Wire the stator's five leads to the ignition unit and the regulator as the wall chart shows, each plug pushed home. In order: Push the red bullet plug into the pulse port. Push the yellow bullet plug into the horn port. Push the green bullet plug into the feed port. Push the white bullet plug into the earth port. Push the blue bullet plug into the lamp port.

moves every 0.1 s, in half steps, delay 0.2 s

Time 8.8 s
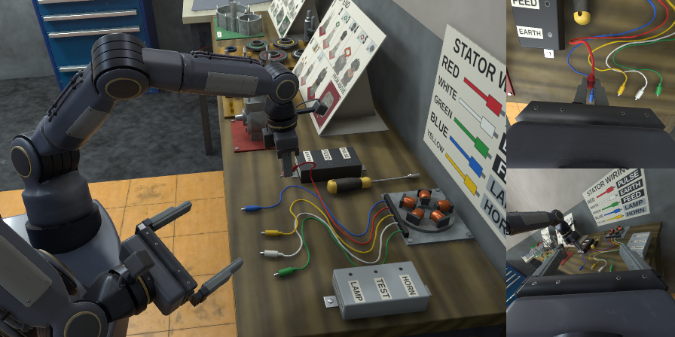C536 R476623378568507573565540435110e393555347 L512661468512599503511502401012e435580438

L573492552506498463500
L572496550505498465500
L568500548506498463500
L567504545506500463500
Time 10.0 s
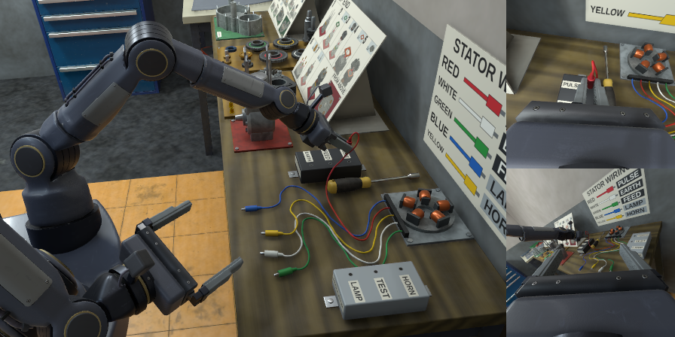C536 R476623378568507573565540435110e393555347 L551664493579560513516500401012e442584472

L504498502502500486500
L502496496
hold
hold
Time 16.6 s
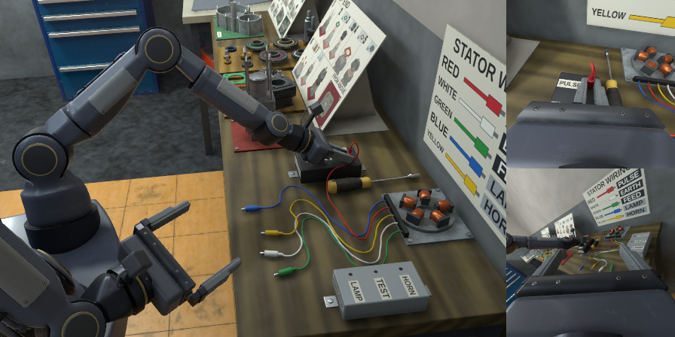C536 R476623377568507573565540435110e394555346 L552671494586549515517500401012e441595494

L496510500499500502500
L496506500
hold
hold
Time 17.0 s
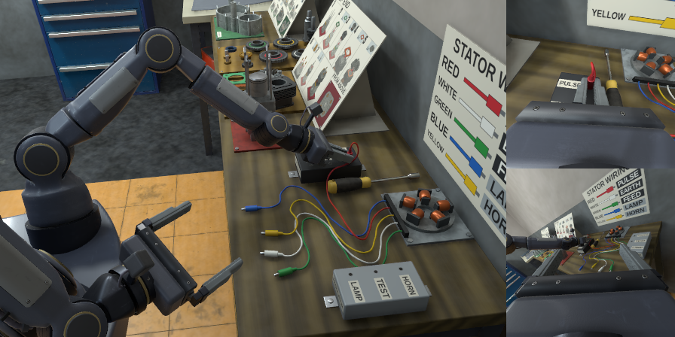C536 R476623378568507573565540435110e393555347 L552671494586548515517500401012e441595495

L498502499500500500500
L498496499
hold
hold
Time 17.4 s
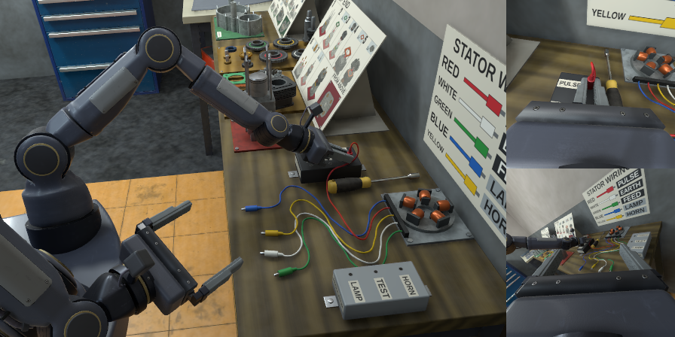C536 R476623378568507573565540435110e393555347 L552671494586549514517500401012e441594495

hold
hold
L498494499
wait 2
L498494499501500498520
hold
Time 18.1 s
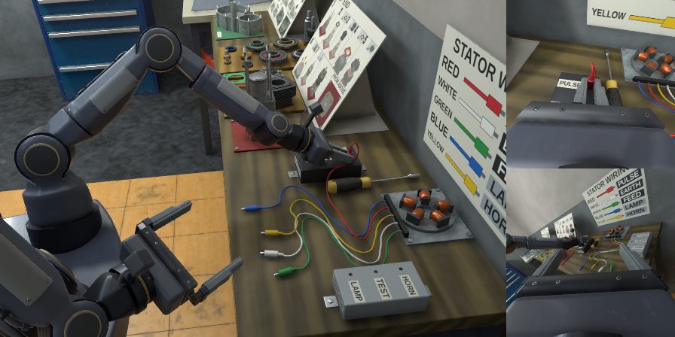C536 R476623378568507573565540435110e393555347 L552671494586549514517500401012e441594494

hold
hold
L496498498
hold
hold
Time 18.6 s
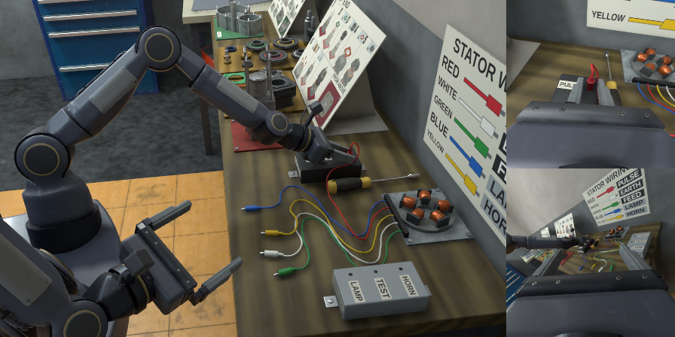C536 R476623378568507573565540435110e393555347 L552670494586548515517500401032e440594494

hold
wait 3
L498500499
hold
hold
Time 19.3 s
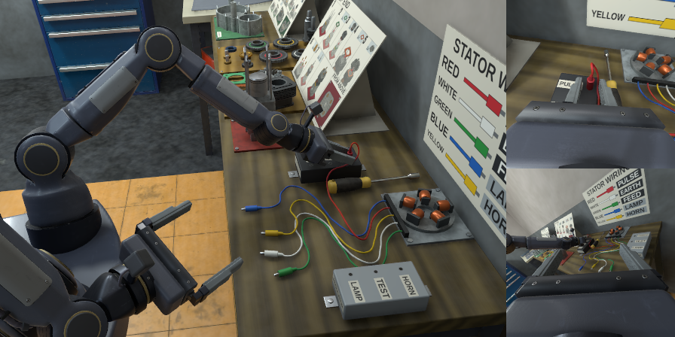C536 R476623378568507573565540435110e393555347 L552671494586548515517500401032e440594494

hold
L484492497499502502500
L469486491499502506500
L459482484500502515500
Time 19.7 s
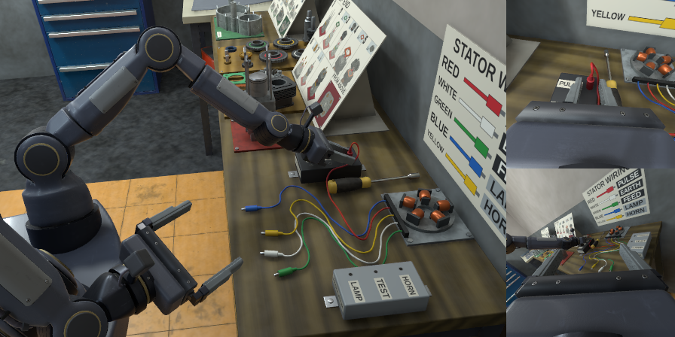C536 R476623378568507573565540435110e393555347 L551671494586549514516500401032e440593495

L457484479499502526500
L457488479499502528500
L464486477498502523500
L469486482498502519500e507480356
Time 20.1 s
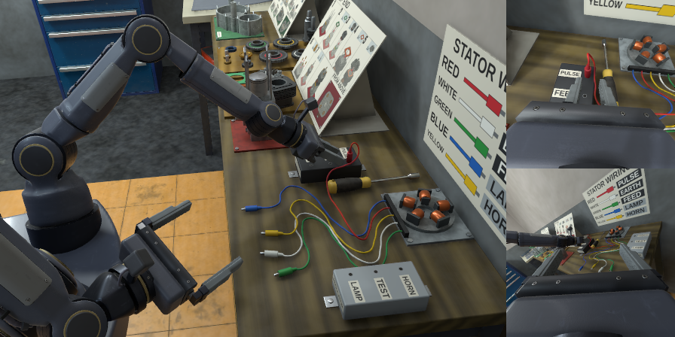C536 R476623378568507573565540435110e393555347 L544668490579560513514502401032e437584485

L470484480498502519500e505494366
L461484469500502524500
L449488462501502533500
L442490452499504537500
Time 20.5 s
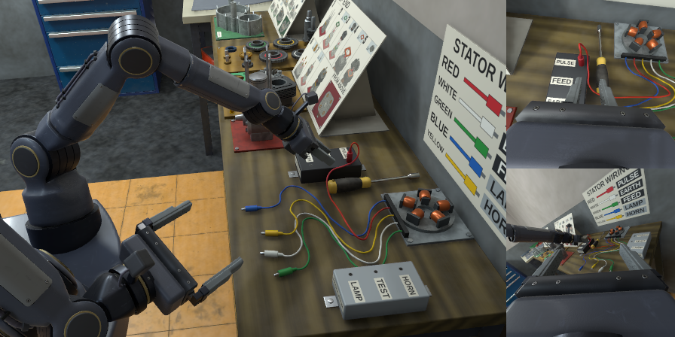C536 R476623378568507573565540435110e393555347 L536665484567573510511503401032e437578451

L442494448499504537500
L443500446499502537500
L445502442498502539500
L447504441498504539500
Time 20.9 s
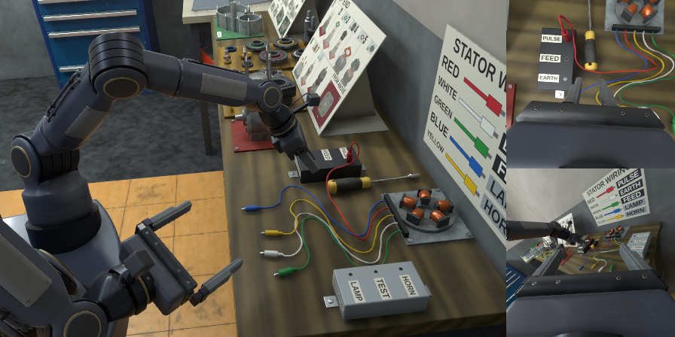C536 R476623378568507573565540435110e393555347 L525663474549587508508504400032e435579437

L449506442498504539500
L451508443498504539500
L454512442498504539500
L456514445496504538500
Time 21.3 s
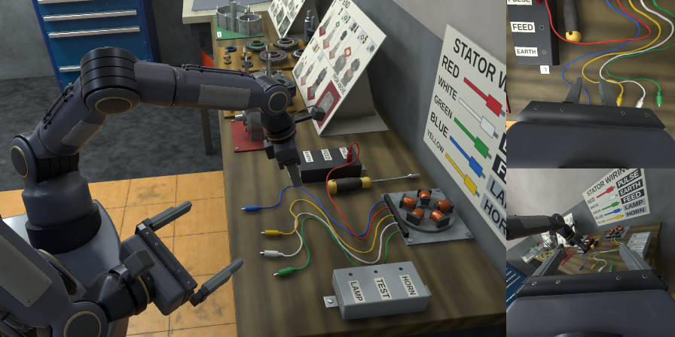C536 R476623378568507573565540435110e393555347 L514664461522597506504505400032e433582428

L460516447496504538500
L463520451498506539500
L468520455497506536500
L473522462497504536500
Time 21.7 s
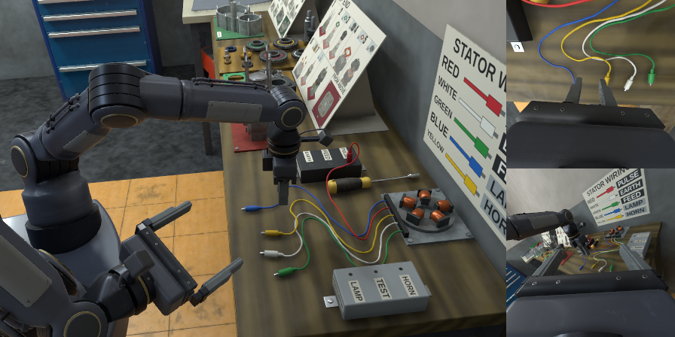C536 R476623378568507573565540435110e393555347 L505668449494600504499504400032e436587424

L476524470497504536500
L482528477496504538500
L488528484497502536500
L491524491499502528500
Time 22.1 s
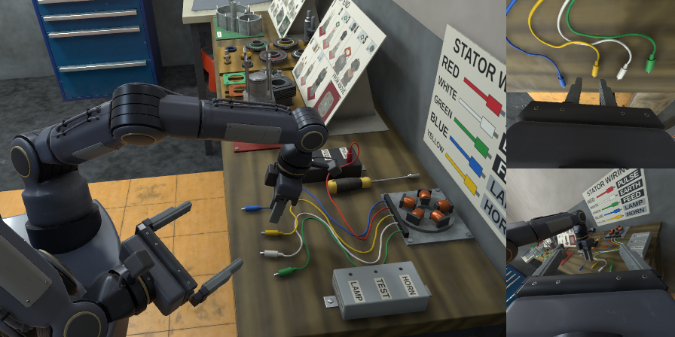C536 R476623378568507573565540435110e393555347 L500673441468595504495502400032e443596425

L493516497498502519500
hold
L497502501498500504500
hold
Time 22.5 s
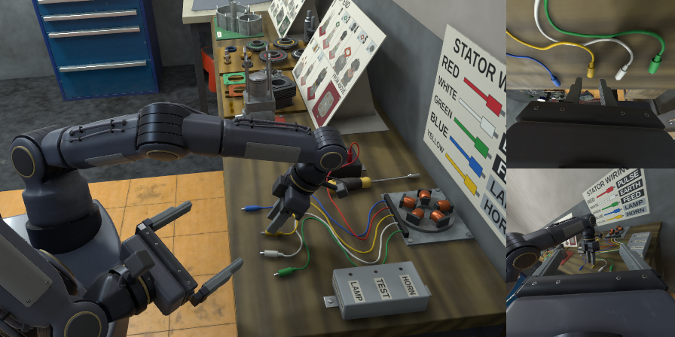C536 R476623378568507573565540435110e393555347 L499678439450587504493501400032e451609430

L497500501
hold
L497504501
L499514502
L498522504
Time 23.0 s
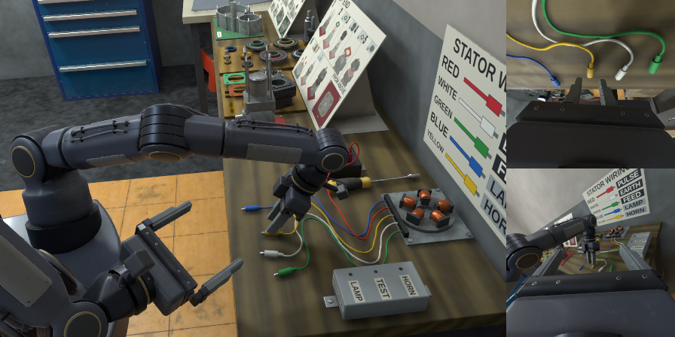C536 R476623378568507573565540435110e393555347 L499678439450586504493500400032e452610431

L498526504
L497522501
L497516501
hold
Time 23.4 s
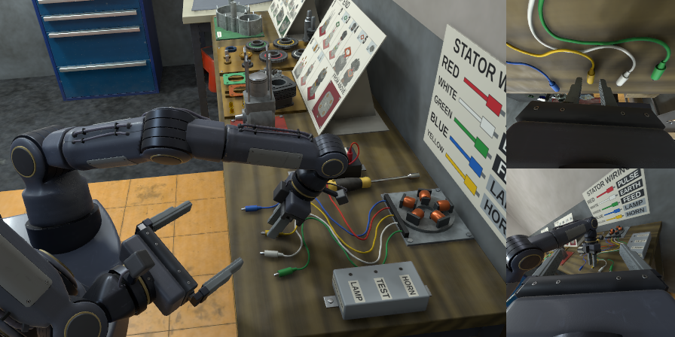C536 R476623378568507573565540435110e393555347 L499683439450586503493500400032e453613431

hold
L497498501501500498468
hold
hold
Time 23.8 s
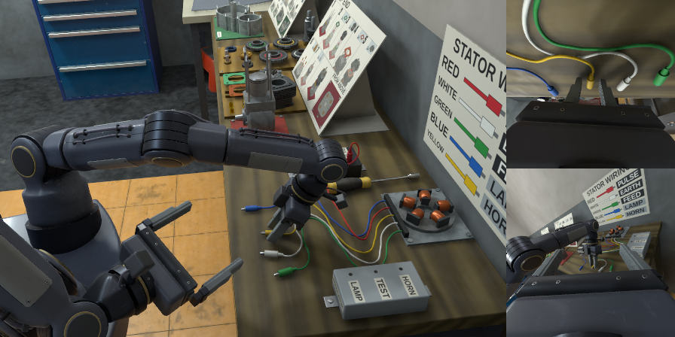C536 R476623378568507573565540435110e393555347 L499684439450586504493500400032e453613430

hold
hold
hold
hold
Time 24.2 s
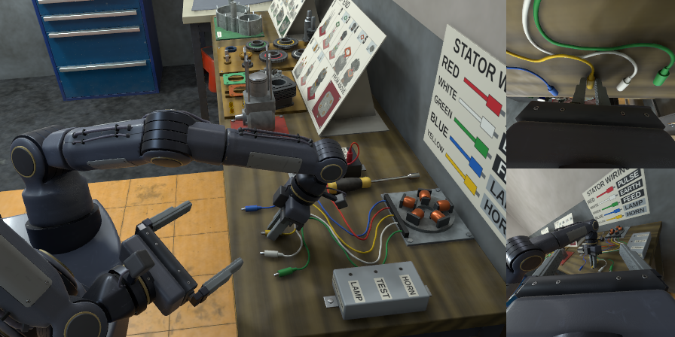C536 R476623378568507573565540435110e393555347 L499684439450587504493500400013e453613430

hold
L497486501499500497500
L501470498498502490500e489476486
L509454495496502479500
L517444490496502470500
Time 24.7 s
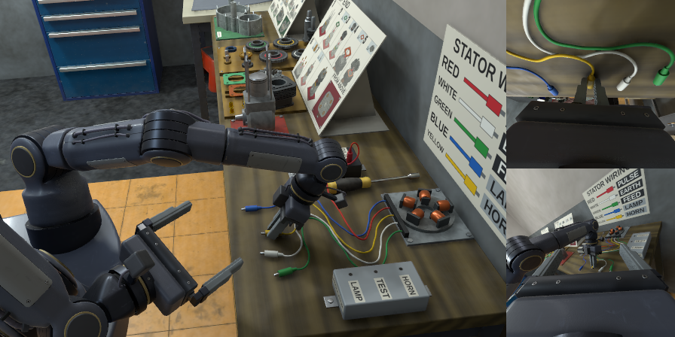C536 R476623378568507573565540435110e393555347 L499683439451587503493500400013e451610429

L527444484496504465500
L537448477494504464500
L545454472494502464500
L552460471495502463500
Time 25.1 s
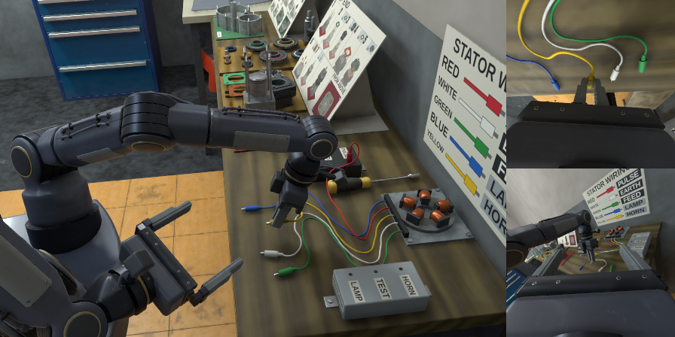C536 R476623378568507573565540435110e393555347 L504672436472596501490498400013e444597425

L559466467495504463500
L563470462497504463500
L566474460495502463500
L569478459495502463500
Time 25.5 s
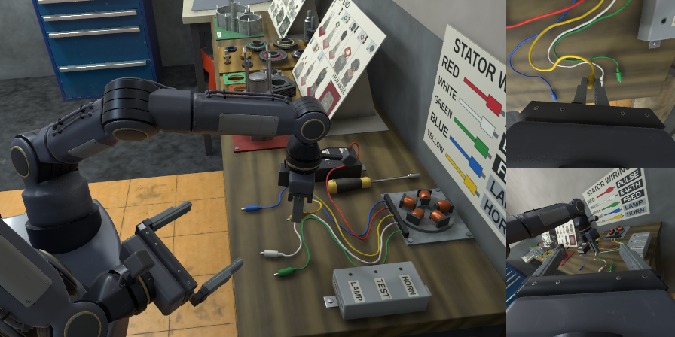C536 R476623378568507573565540435110e393555347 L516664429498600497487497401013e439593423

L571484459494504464500
L571490459494504464500
L571494459495502463500
L569496459495502463500
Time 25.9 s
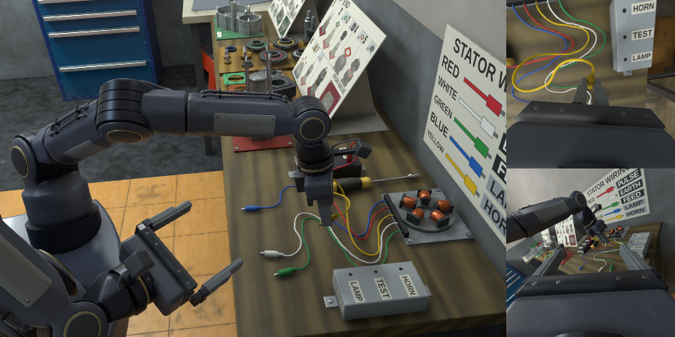C536 R476623378568507573565540435110e393555347 L529660421521598494485497401013e439593422

L568498460495504463500
L562502464495504463500e506524481
L557508466495502463500
L551510468495502463500
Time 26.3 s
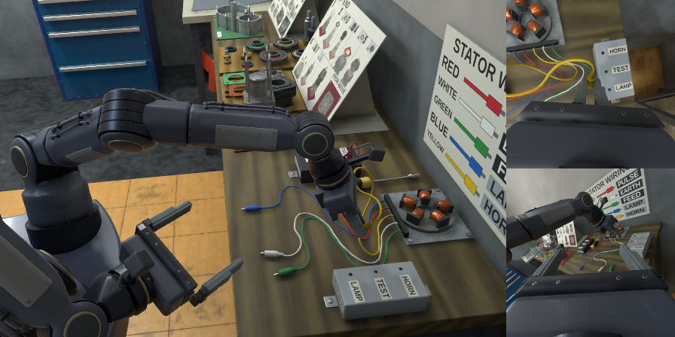C536 R476623378568507573565540435110e393555347 L547659411549586488482497402013e440598418

L545512474494504464500
L538514480494504464500
L528516486494504464500
L517514490495502467500
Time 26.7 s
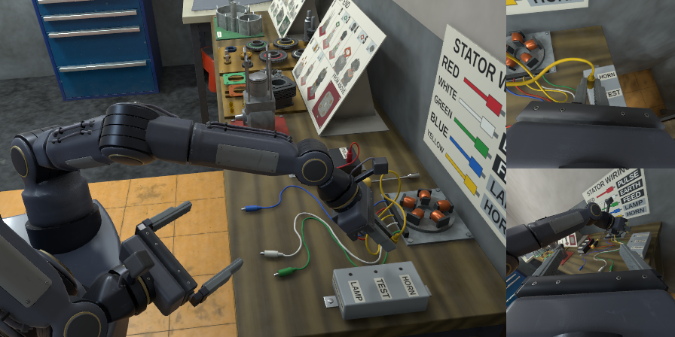C536 R476623377568507573565540435110e393555347 L557661404568572484479498402013e440601416

L508510497496502474500
L500506500498500484500
hold
hold
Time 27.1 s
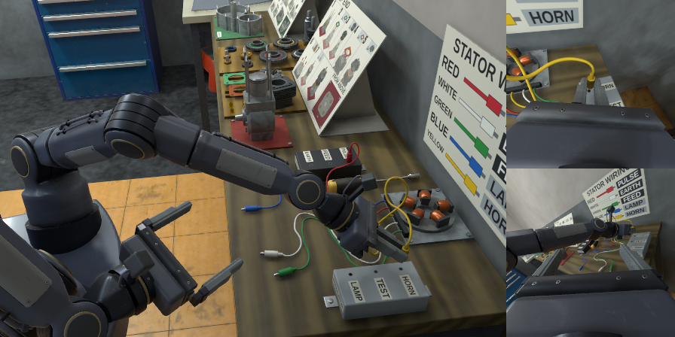C536 R476623377568507573565540435110e393555347 L561665402582554480477500403013e443599422

hold
hold
hold
hold
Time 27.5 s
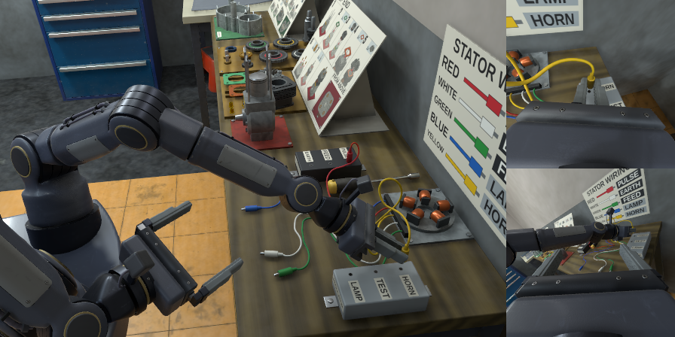C536 R476623377568507573565540435110e393555347 L561665402583552481477500403013e444598425

L497498503
hold
hold
L497498503
hold
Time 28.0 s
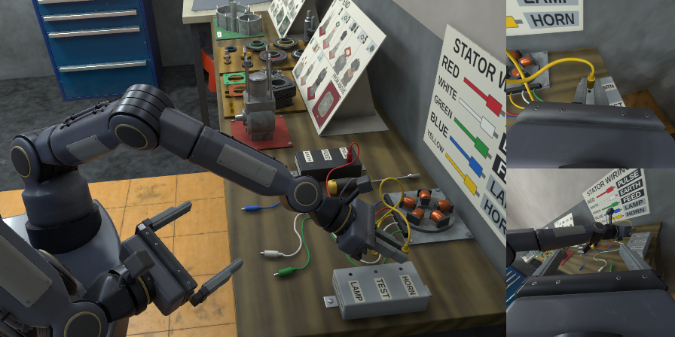C536 R476623378568507573565540435110e393555347 L561665402583552480477500403013e444598425

hold
L497508501
L497518501503500499500
L497520501
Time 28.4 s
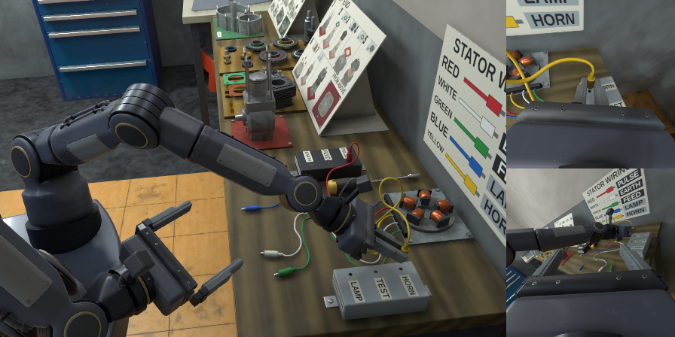C536 R476623378568507573565540435110e393555347 L561665402583552480477500403013e444598426

L497514501
L497514503
L495520502501500503500
L495528502501500507500
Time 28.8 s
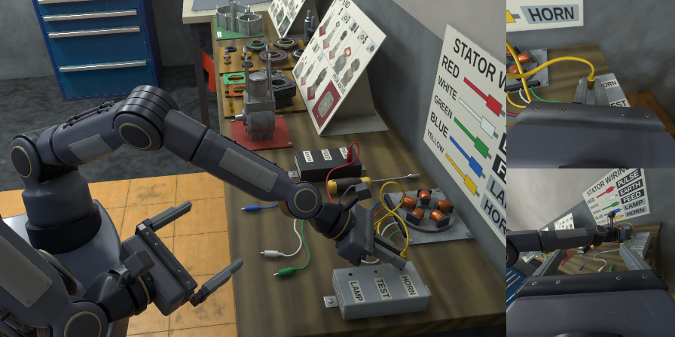C536 R476623378568507573565540435110e393555347 L561670402584552481477501403013e446600427

L492534503500500509500
L492534503501500507500
L491542505500502509500
L491544505
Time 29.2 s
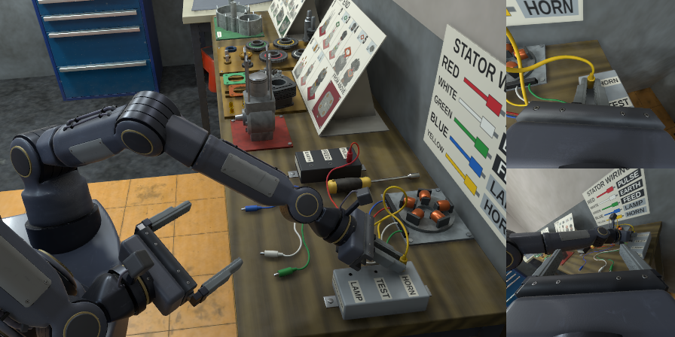C536 R476623378568507573565540435110e394555346 L561672402583552481478501403013e446602426

L491542505
L494526504501500507500
L494512504501500503500
L495508502
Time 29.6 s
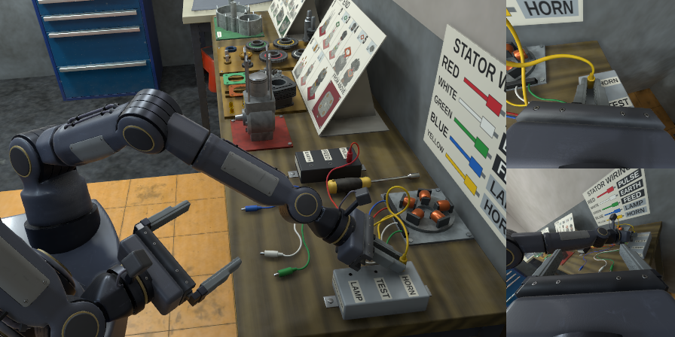C536 R476623378568507573565540435110e394555346 L561672402583552481477501403013e447602427

hold
hold
L497502503500502500500
L497496503
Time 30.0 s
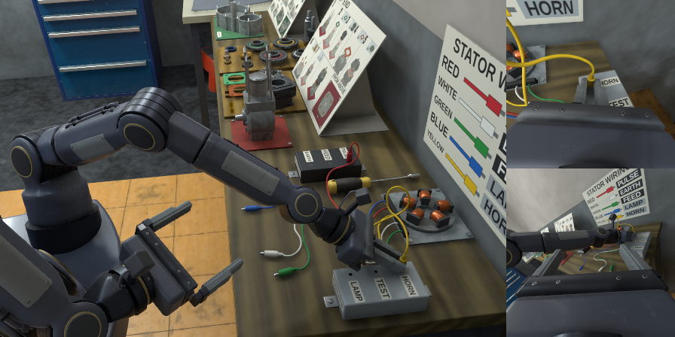C536 R476623378568507573565540435110e393555347 L561672402583552481477501403013e447601428

L497494503500500500500
hold
hold
hold
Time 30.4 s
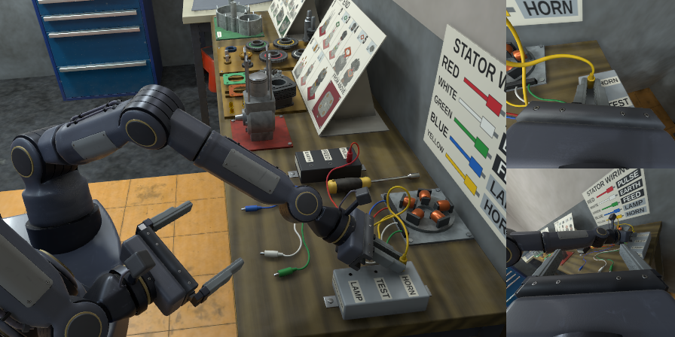C536 R476623377568507573565540435110e393555347 L561672402583552480477501403013e447600429

L497494503500500500519
hold
hold
hold
